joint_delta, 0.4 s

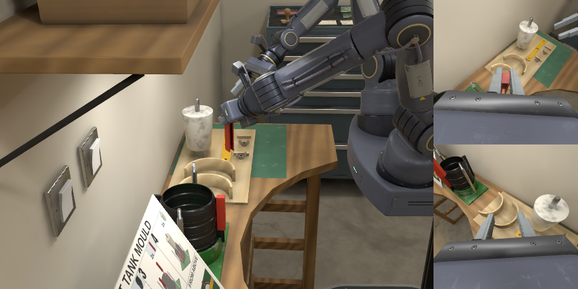R joints 63 31 64 123 -32 5 152, 494 -167 1054, 63 52 -57, 64 -77 0, 45. L joints 23 21 22 109 42 30 83, 524 124 1103, 47 -66 -58, -81 -58 0, 14. Torso joints 572. Base. Camera 464 1363 1662, 6 -89 -45, -100 -5 -3

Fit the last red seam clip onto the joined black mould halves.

R284383247548699346479500 L525481510534591360506486 B500500500
